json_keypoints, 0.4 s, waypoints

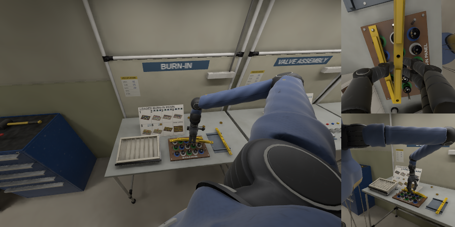R 500 -556 97, -2 -1 -100, -70 72 0, 16, tips 0 -20 176, 15 18 178, -15 20 178. Base. Camera 123 -61 889, 62 -45 -64, -59 -81 0
{"arm": {"points": [502.0, -555.2, 217.4, 512.7, -569.4, 97.4, 487.3, -543.3, 97.5], "thumb": [0.0, -19.9, 176.1], "index": [15.2, 18.3, 177.8], "middle": [-15.2, 19.6, 178.0]}, "base": [0.0, 0.0, 0.000]}

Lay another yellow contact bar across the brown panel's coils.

{"arm": {"points": [520.2, -505.3, 211.1, 527.7, -512.4, 91.1, 509.0, -501.0, 91.2], "thumb": [0.0, -2.3, 168.7], "index": [15.2, 5.3, 172.9], "middle": [-15.2, 5.8, 173.2]}}
